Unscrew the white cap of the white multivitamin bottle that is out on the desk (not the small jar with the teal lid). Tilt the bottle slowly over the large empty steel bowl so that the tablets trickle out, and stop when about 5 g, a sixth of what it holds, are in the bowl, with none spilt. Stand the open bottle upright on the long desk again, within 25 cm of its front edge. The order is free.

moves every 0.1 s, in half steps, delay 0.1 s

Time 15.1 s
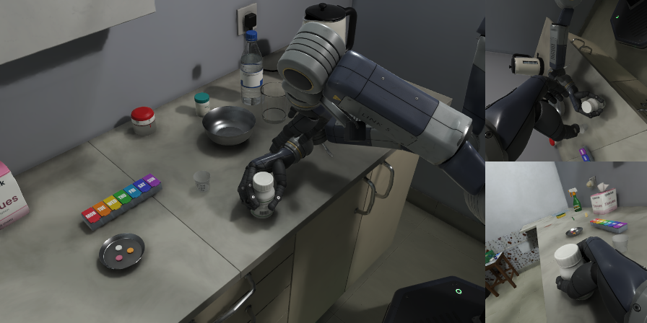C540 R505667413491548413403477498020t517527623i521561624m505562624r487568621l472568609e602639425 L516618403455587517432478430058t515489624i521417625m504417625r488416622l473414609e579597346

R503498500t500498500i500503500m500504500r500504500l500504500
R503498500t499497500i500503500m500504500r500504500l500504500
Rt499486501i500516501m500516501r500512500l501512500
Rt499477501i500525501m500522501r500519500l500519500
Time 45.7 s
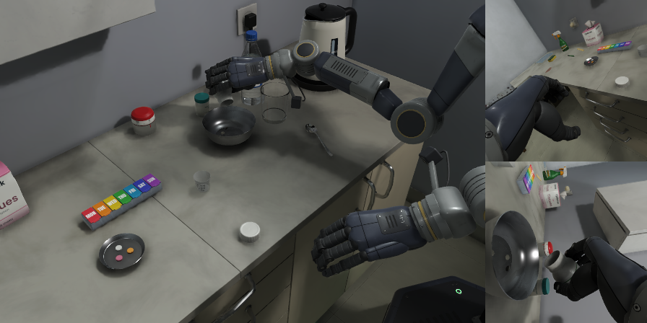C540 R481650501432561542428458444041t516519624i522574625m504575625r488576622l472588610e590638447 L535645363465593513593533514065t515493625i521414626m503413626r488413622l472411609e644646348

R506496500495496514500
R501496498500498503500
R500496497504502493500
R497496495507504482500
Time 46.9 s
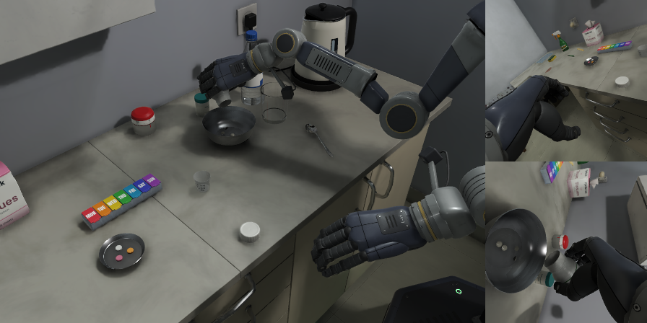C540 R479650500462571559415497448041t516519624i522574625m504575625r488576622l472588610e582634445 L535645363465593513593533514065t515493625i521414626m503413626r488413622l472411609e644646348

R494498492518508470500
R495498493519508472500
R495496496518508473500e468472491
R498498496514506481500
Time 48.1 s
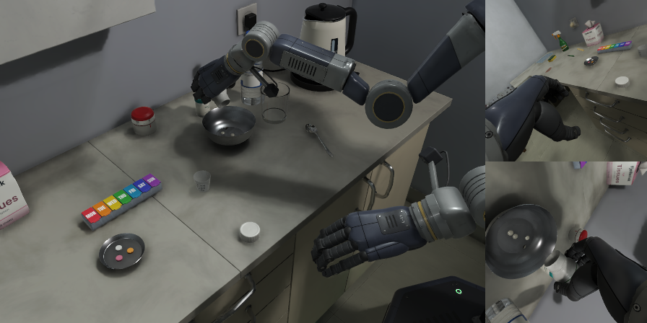C540 R477650499489566575415533459041t516519624i522574625m504575625r488576622l472588610e571625443 L535645363465593513593533514065t515493625i521414626m503413626r488413622l472411609e644646348

R504496498496498505500
R506496500494498510500
R507498501490496518500
R509498502486492522500
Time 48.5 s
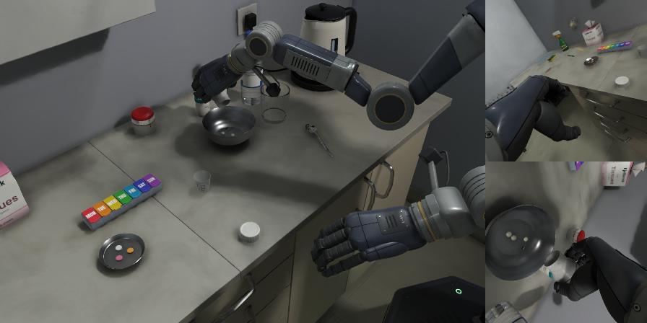C540 R478650499485568572414527456041t516519624i522574625m504575625r488576622l472588610e572626443 L535645363465593513593533514065t515493625i521414626m503413626r488413622l472411609e644646348

R510496506484492528500
R512496505482492530500
R510498504484492531500
R510498504485492532500
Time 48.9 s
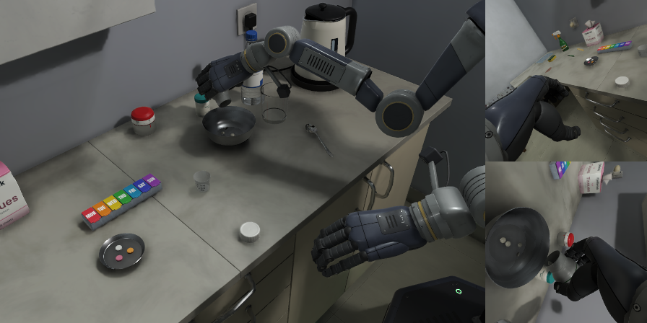C540 R479650500466571562414503449041t516519624i522574625m504575625r488576622l472588610e578631444 L535645363465593513593533514065t515493625i521414626m503413626r488413622l472411609e644646348

R510498504485492532500
R510496504485490532500
R511498502485490532500
R511498502487490534500
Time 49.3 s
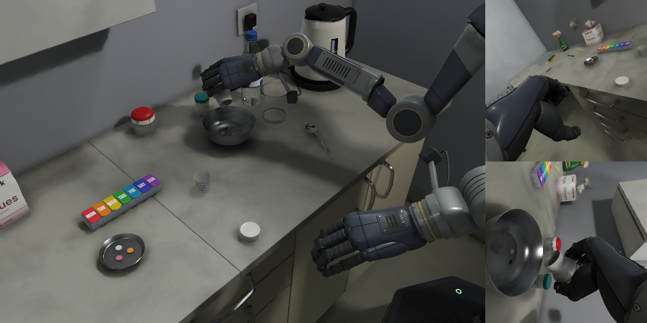C540 R480650500445566551420477445041t516519624i522574625m504575625r488576622l472588610e586637446 L535645363465593513593533514065t515493625i521414626m503413626r488413622l472411609e644646348

R510498501488492532500e524510503
R509498502489492531500
R507500501493494523500
R504498501495496514500
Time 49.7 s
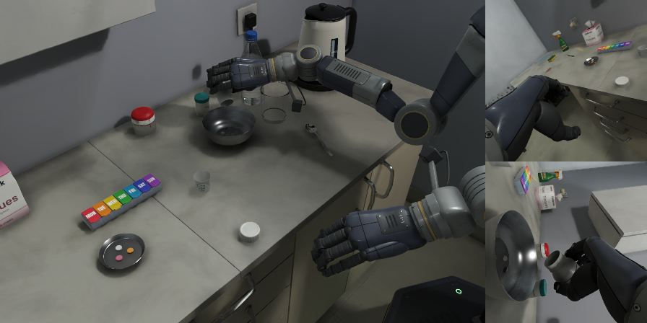C540 R481650501428556542431455443041t516519624i522574625m504575625r488576622l472588610e592639447 L535645363465593513593533514065t515493625i521414626m503413626r488413622l472411609e644646348

hold
hold
hold
hold
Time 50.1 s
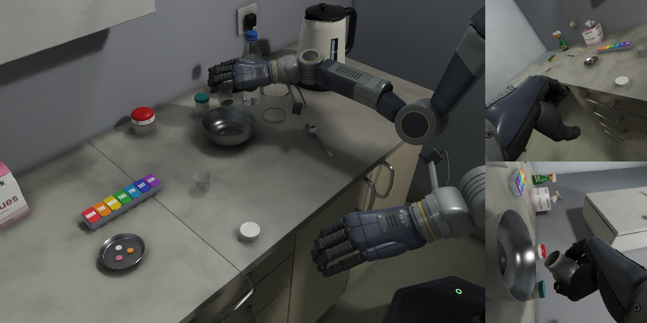C540 R481650501426553540434451443041t516519624i522574625m504575625r488576622l472588610e593640448 L535645363465593513593533514065t515493625i521414626m503413626r488413622l472411609e644646347

R504498498
hold
hold
R501496498
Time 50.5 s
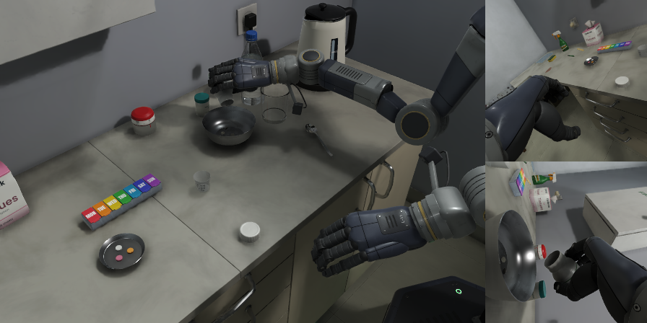C540 R481650501426554540434451443041t516519624i522574625m504575625r488576622l472588610e593640447 L535645363465593513593533514065t515493625i521414626m503413626r488413622l472411609e644646347

hold
hold
R501498498501502496500
R500498497505504488500
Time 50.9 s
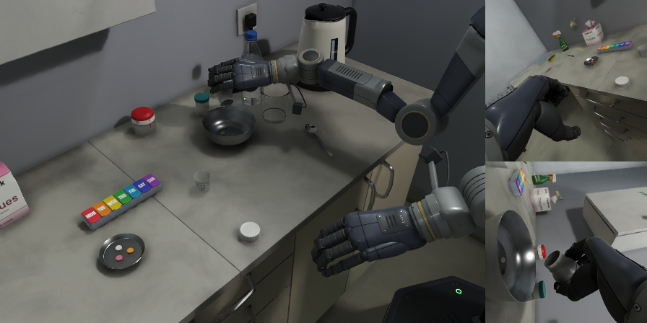C540 R481650501426554540434452443041t516519624i522574625m504575625r488576622l472588610e593640447 L535645363465593513593533514065t515493625i521414626m503413626r488413622l472411609e644646348

R497496495507506480500
R494496495510508474500
R494494495512508471500
R494494495513508469500
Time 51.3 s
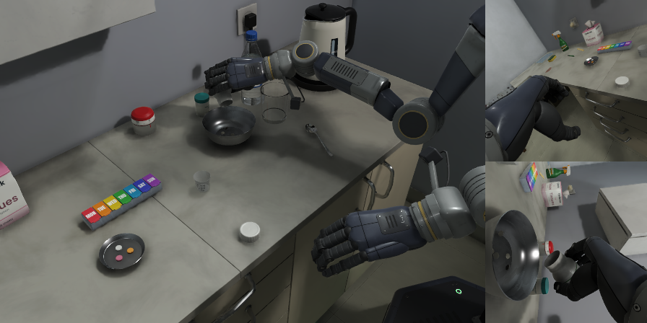C540 R480650500438562547424467444041t516519624i522574625m504575625r488576622l472588610e591639447 L535645363465593513593533514065t515493625i521414626m503413626r488413622l472411609e644646347

R494496495515510468500
R494498495515510468500
R494498495515508468500
R495498496518510468500
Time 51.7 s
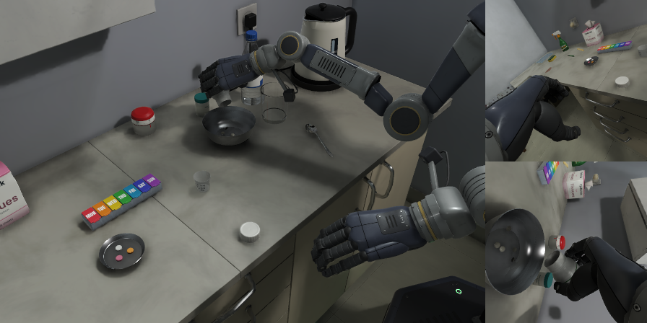C540 R479650500457570558416492447041t516519624i522574625m504575625r488576622l472588610e584635445 L535645363465593513593533514065t515493625i521414626m503413626r488413622l472411609e644646348

R494498495519510469500
R495498493518508470500
R497498495518508473500
R497498495518508476500
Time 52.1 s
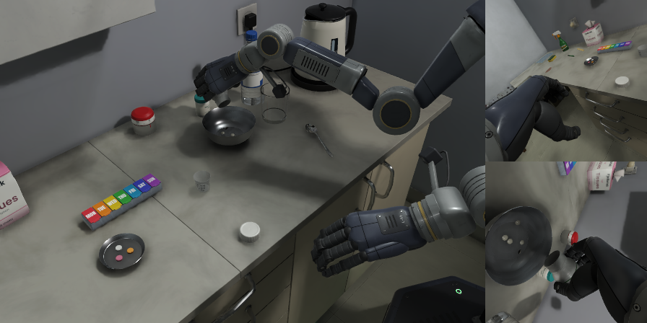C540 R478650499478569569413519454041t516519624i522574625m504575625r488576622l472588610e576630444 L535645363465593513593533514065t515493625i521414626m503413626r488413622l472411609e644646347

R498498496513506482500
R500496497506504490500
hold
R501496498501500498500
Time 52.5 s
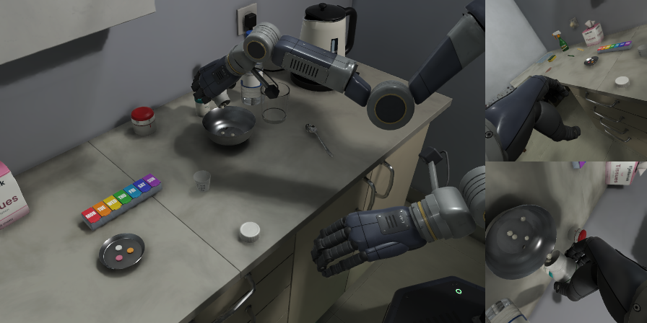C540 R477650499489565575414532459041t516519624i522574625m504575625r488576622l472588610e572626443 L535645363465593513593533514065t515493625i521414626m503413626r488413622l472411609e644646347

hold
R503498500
hold
hold
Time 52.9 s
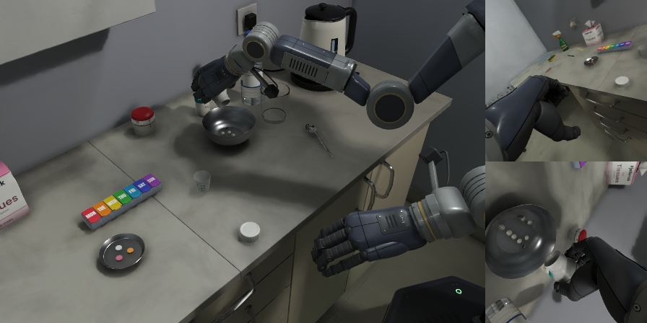C540 R478650499489565575415533459041t516519624i522574625m504575625r488576622l472588610e572626443 L535645363465593513593533514065t515493625i521414626m503413626r488413622l472411609e644646347

hold
hold
hold
hold
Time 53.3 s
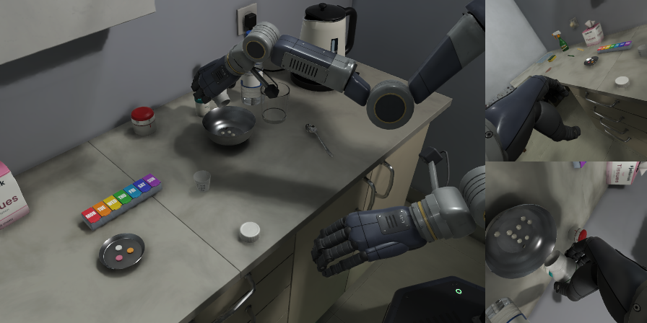C540 R478650499489565575415533459041t516519624i522574625m504575625r488576622l472588610e572626444 L535645363465593513593533514065t515493625i521414626m503413626r488413622l472411609e644646347

hold
R502498501496500499500
R500500503491502495500
R500500506488504492500
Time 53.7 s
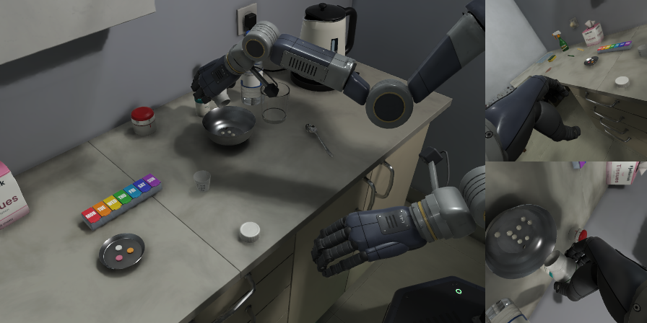C540 R478650499490567574415533459041t516519624i522574625m504575625r488576622l472588610e571625444 L535645363465593513593533514065t515493625i521414626m503413626r488413622l472411609e644646347

R502500507485508490500
R502500510478512486500
R502500513471514485500
R502498515468516485500
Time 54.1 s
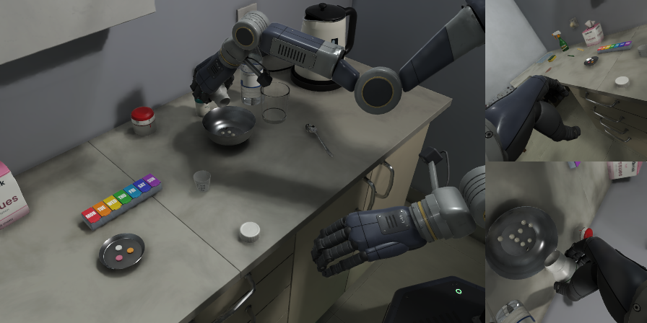C540 R478651501501577564415535460041t516519624i522574625m504575625r488576622l472588610e566619447 L535645363465593513593533514065t515493625i521414626m503413626r488413622l472411609e644646347

R505498515465516488500
R508496515463520491500
R511494515460522494500
R512488513460522500500
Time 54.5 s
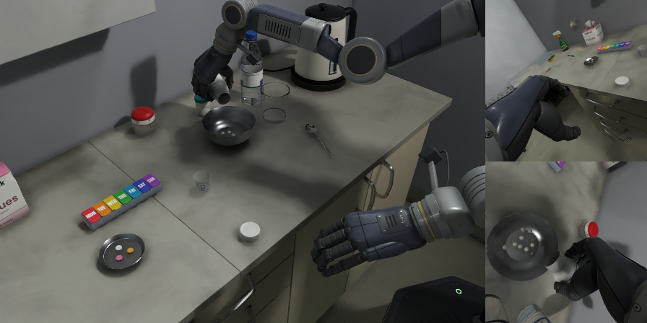C540 R479652503516591540413531463041t516519624i522574625m504575625r488576622l472588610e558608456 L535645363465593513593533514065t515493625i521414626m503413626r488413622l472411609e644646347

R515486510460522503500
R518484507461524506500e492476527
R520484501462526507500
R522482490462524507500
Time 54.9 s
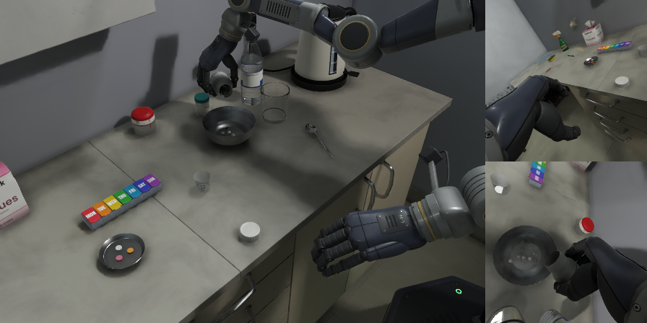C540 R482650505517598508406519471041t516519624i522574625m504575625r488576622l472588610e556601463 L535645363465593513593533514065t515493625i521414626m503413626r488413622l472411609e644646347

R528480477462522507500
R533478462461520508500
R537480448459520507500
R538480441458518506500
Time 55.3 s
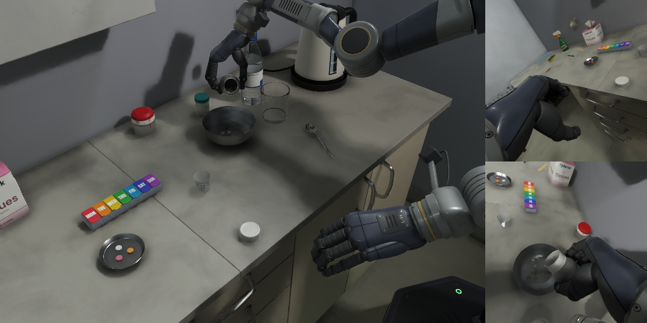C540 R488646497510597476402506483041t516519624i522574625m504575625r488576622l472588610e557604461 L535645363465593513593533514065t515493625i521414626m503413626r488413622l472411609e644646347

R538484441458516506500
R537490442457516507500
R536496444457516507500
R536500444458516506500e511518457
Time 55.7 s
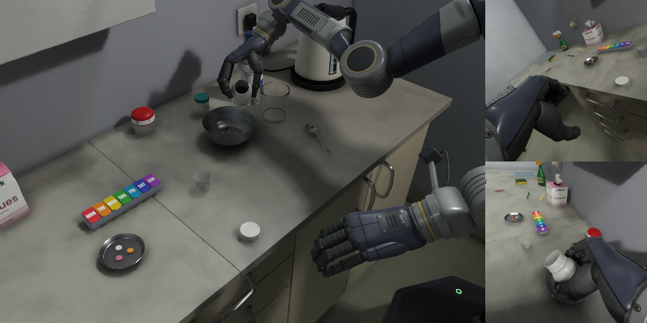C540 R495643483500584446400497496041t516519624i522574625m504575625r488576622l472588610e559610451 L535645363465593513593533514065t515493625i521414626m503413626r488413622l472411609e644646347

R534506442455516506500e511516454
R534510442457516507500
R536516444458514506500
R537520439458514506500
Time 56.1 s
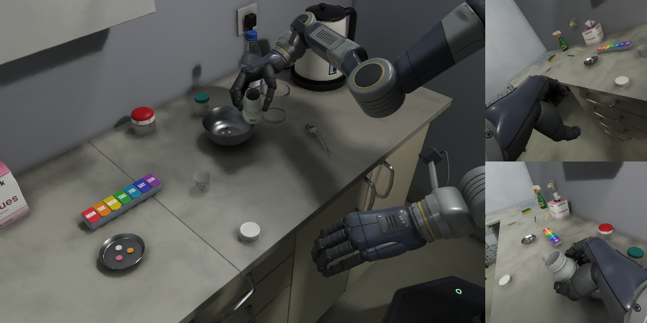C540 R502644470488562423401493510041t516519624i522574625m504575625r488576622l472588610e562614440 L535645363465593513593533514065t515493625i521414626m503413626r488413622l472411609e644646348

R538524435457516507500
R538532435462514507500e529512443
R537538436468512504500e526510449
R532544445476508503500e527512460
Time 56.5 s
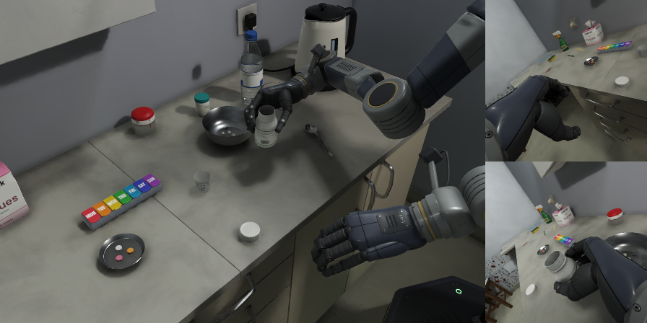C540 R509649456476536410403493523041t516519624i522574625m504575625r488576622l472588610e568619428 L535645363465593513593533514065t515493625i521414626m503413626r488413622l472411609e644646348

R527548457485506502500e525514474
R518548470
R511542481497500500500
R506532490
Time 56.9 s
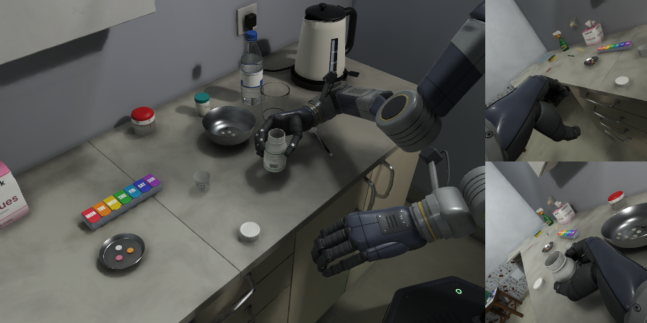C540 R513659448472526408404494528041t516519624i522574625m504575625r488576622l472588610e574621422 L535645363465593513593533514065t515493625i521414626m503413626r488413622l472411609e644646347

R504524495
R503516500
R502510501
R500506500
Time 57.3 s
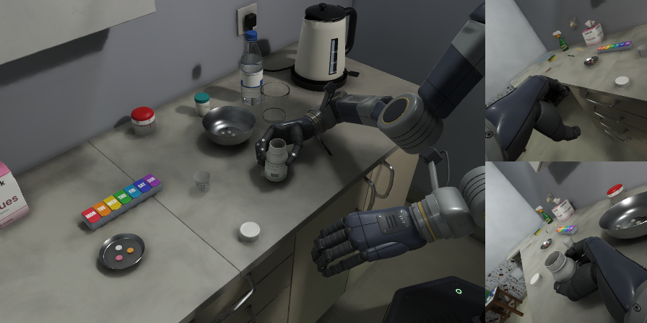C540 R514665447472525407404495528041t516519624i522574625m504575625r488576622l472588610e575623423 L535645363465593513593533514065t515493625i521414626m503413626r488413622l472411609e644646348

R501504498
hold
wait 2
Rt501524495i499487498m500492499r500497500
R502500501t499500500i500499500m500499500r500499500l500501500
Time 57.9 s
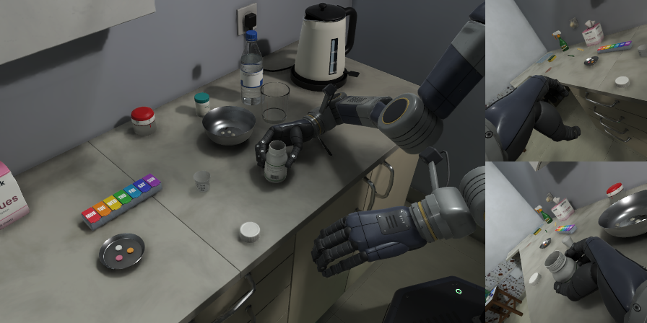C540 R514666447472526408404495528041t516519624i522574625m504575625r488576622l472588610e576624423 L535645363465593513593533514065t515493625i521414626m503413626r488413622l472411609e644646347

Rt500499500i500501500m500501500r500502500
Rt500498500i500503500m500503500r500503500l500503499
Rt500498500i500504500m500504500r500505500l500504499
Rt499493500i500508500m500508500r500508500l500507497
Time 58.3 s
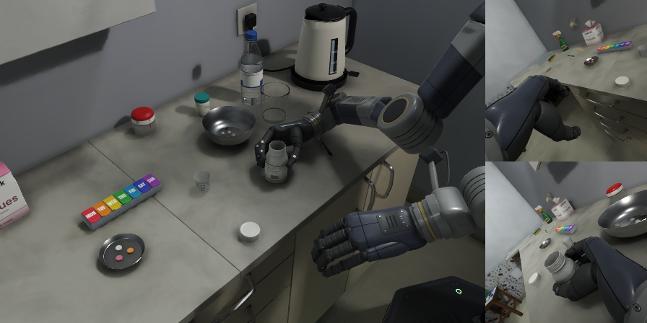C540 R514666447472526408404494528047t517515624i522576625m504577626r488577622l472589609e576624423 L535645363465593513593533514065t515493625i521414626m503413626r488413622l472411609e644646348

Rt499486500i500515500m500514500r500515500l501509496
Rt499481500i500521500m500521500r500517500
Ri500515500m500514500r500514500l499511495
Rm500507499l499507496
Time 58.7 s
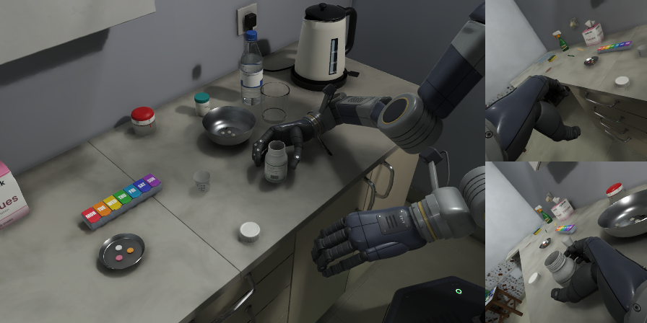C540 R514666447472526408404495528075t516502625i522592626m504592626r487592622l473596606e576624423 L535645363465593513593533514065t515493625i521414626m503413626r488413622l472411609e644646347

R505494507l499506497
R507490517
R512482532l499502499
R516470546503500500500l500499501
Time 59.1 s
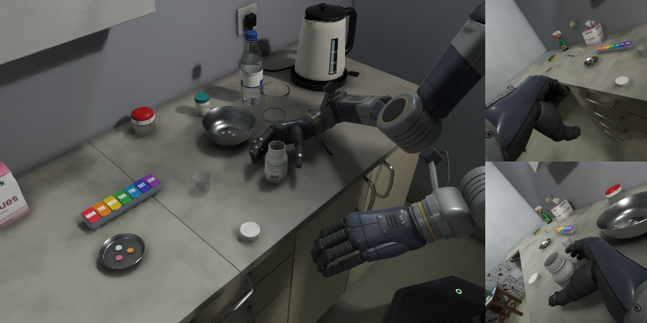C540 R514665449472526408404494528090t515494624i522599626m504599625r487599622l472603603e575624424 L535645363465593513593533514065t515493625i521414626m503413626r488413622l472411609e644646347

R516448551518502494500l500497502e485490508
R515428547535502488500l500496502e485482490
R507418535544504483500e490482478
R496422526548504481500e494484476
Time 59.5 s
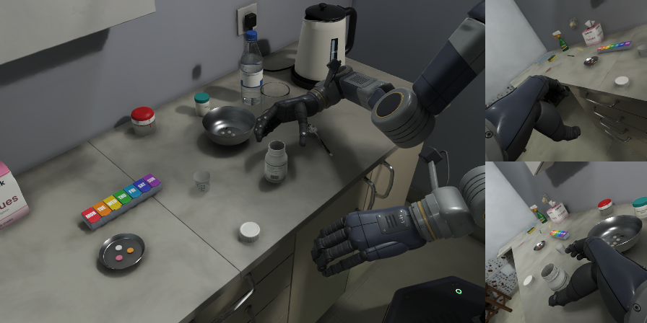C540 R517655459472539412404495528090t515494624i522599626m504599625r487599622l472601604e573622426 L535645363465593513593533514065t515493625i521414626m503413626r488413622l472411609e644646348

R476444527548504481500
R458468530547504483500
R448494532547506483500
R444510528548506484500
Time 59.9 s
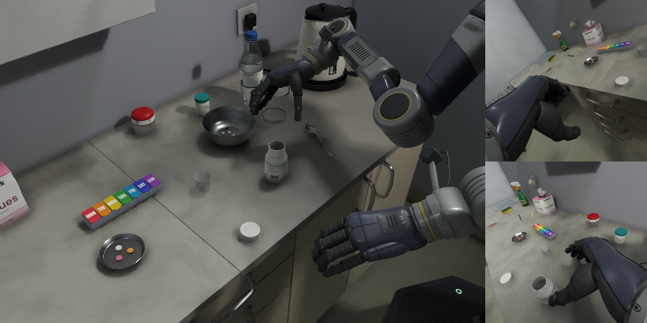C540 R513644467478571434405499530090t515494624i522599626m504599625r487600622l473597606e572620423 L535645363465593513593533514065t515493625i521414626m503413626r488413622l472411609e644646348

R444518525550504482500
R442520524550504482500
R441522525548506484500e496494499
R439524527546506484500
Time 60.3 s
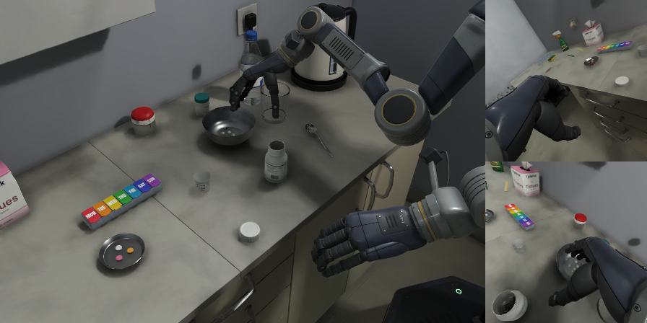C540 R500648474488593465406500533090t515494624i522599626m504599625r487600622l473597606e572620423 L535645363465593513593533514065t515493625i521414626m503413626r488413622l472411609e644646348

R442524524542504486500
R450522520533502489500
R466516515522502493500
R481510510511502496500
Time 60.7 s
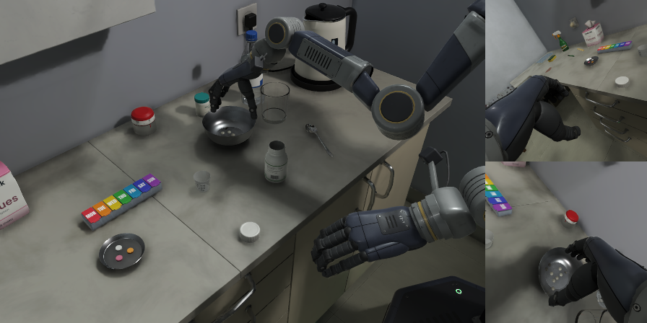C540 R488653481498600495407500536090t515494624i522599626m504599625r487600622l473597606e569618425 L535645363465593513593533514065t515493625i521414626m503413626r488413622l472411609e644646347

R492504503
R500500500502500501500
hold
hold
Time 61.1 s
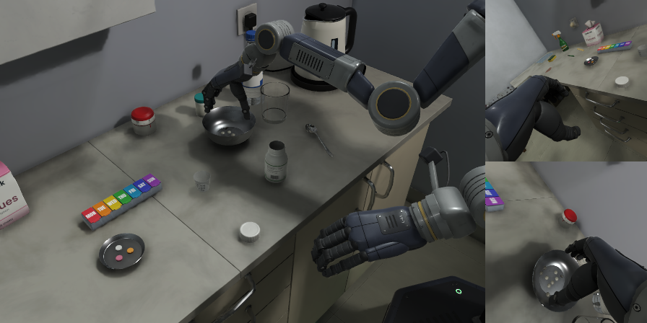C540 R485655483500600500407500537090t515494624i522599626m504599625r487600622l473597606e568618426 L535645363465593513593533514065t515493625i521414626m503413626r488413622l472411609e644646347

hold
Ri499501500m500494500r500499500
Rt500498499i497503499m500472493r500481498l500496501
Rt500495499i495505499m501451472r501452482l503467501
Rt500494499i495505499m502454457r502445457l507445481
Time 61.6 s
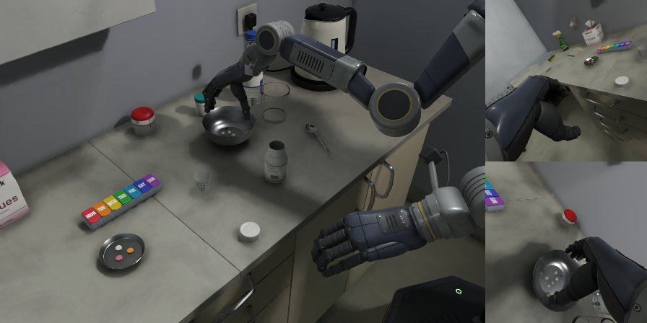C540 R485655483500600500407500537086t515494624i520600625m504589624r487595622l473595607e569618426 L535645363465593513593533514065t515493625i521414626m503413626r488413622l472411609e644646347

Rm501474459r502464451l506451456
Rr502487467l503478453
Rr501498488l500498472
Rm500500497r500500497l500501493
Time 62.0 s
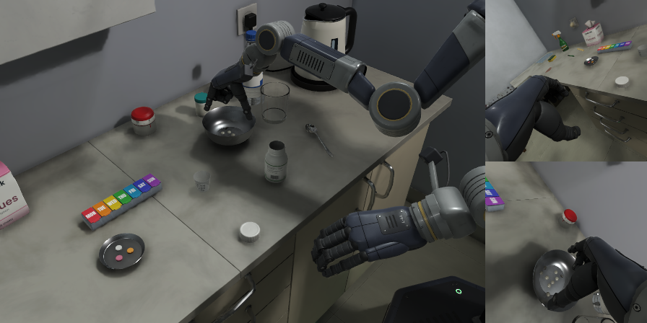C540 R485655483500600500407500537071t515488623i516604624m506544578r490540573l479537570e569618426 L535645363465593513593533514065t515493625i521414626m503413626r488413622l472411609e644646347

Rr500501495l500500497
Rr500500498
Rr500500498l500500498
Rr500500499
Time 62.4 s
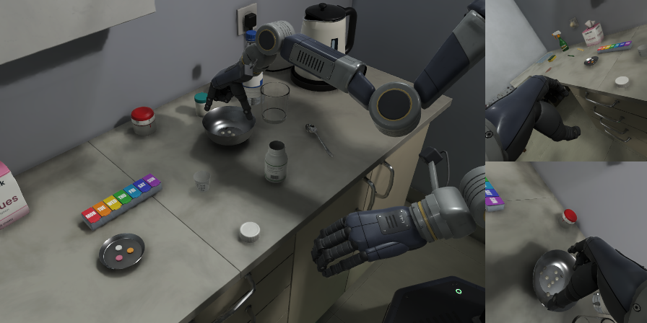C540 R485655483500600500407500537071t515488623i516604624m506544575r490540568l478539560e569618426 L535645363465593513593533514065t515493625i521414626m503413626r488413622l472411609e644646347

hold
Rr500500499
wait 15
Rt500509501i500495501
Rt500516501i500488501
Rt500515499i500488501
Rt500512494i500493499
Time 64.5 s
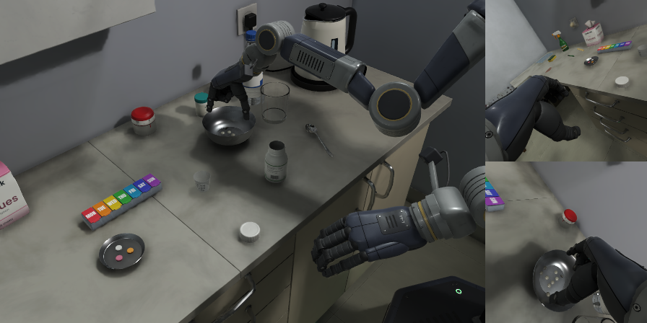C540 R485655483500600500407500537055t515500624i516594627m506544575r490540567l479539559e569618426 L535645363465593513593533514065t515493625i521414626m503413626r488413622l472411609e644646348

Rt500512486i499492490
Rt500510484i499490485
Rt501510488i501490483
Rt501512494i501491490
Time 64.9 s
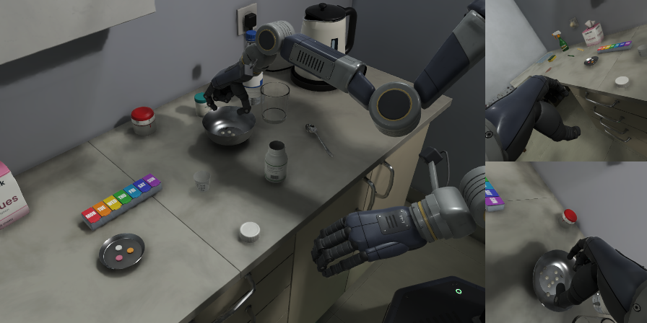C540 R485655483500600500407500537033t516515610i515581614m506544575r490540567l479539559e569618426 L535645363465593513593533514065t515493625i521414626m503413626r488413622l472411609e644646348

Rt501508498i502490496
Ri501489499
Rt501505500i501495500
Ri501495500
